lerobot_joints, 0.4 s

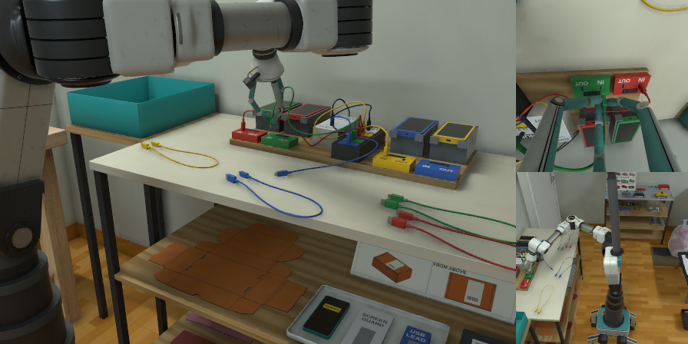R joints 98 35 -97 102 71 -70 12, 727 -73 85, 39 12 -91, 45 84 30, 3, tips 0 -5 196, 1 11 198, -7 -4 198. Torso joints 273. Base. Camera -305 -700 403, 78 51 -36, 55 -84 0
{"j1.pos": 97.7, "j2.pos": 34.8, "j3.pos": -96.6, "j4.pos": 102.1, "j5.pos": 70.6, "j6.pos": -69.7, "j7.pos": 12.3, "grip.pos": 2, "thumb_x.pos": 0.0, "thumb_y.pos": -5.1, "thumb_z.pos": 196.1, "index_x.pos": 1.0, "index_y.pos": 10.6, "index_z.pos": 198.0, "middle_x.pos": -6.7, "middle_y.pos": -4.2, "middle_z.pos": 198.0, "t1.pos": 273.3, "forward.pos": 0.0, "left.pos": 0.0, "turn_left.pos": 0.0}

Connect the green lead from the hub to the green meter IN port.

{"j1.pos": 96.0, "j2.pos": 37.7, "j3.pos": -97.6, "j4.pos": 104.1, "j5.pos": 68.0, "j6.pos": -63.9, "j7.pos": -3.1, "grip.pos": 15, "thumb_x.pos": 0.0, "thumb_y.pos": 11.2, "thumb_z.pos": 189.9, "index_x.pos": -19.2, "index_y.pos": -10.7, "index_z.pos": 184.9, "middle_x.pos": 22.3, "middle_y.pos": -12.5, "middle_z.pos": 184.0, "t1.pos": 273.3, "forward.pos": 0.0, "left.pos": 0.0, "turn_left.pos": 0.0}
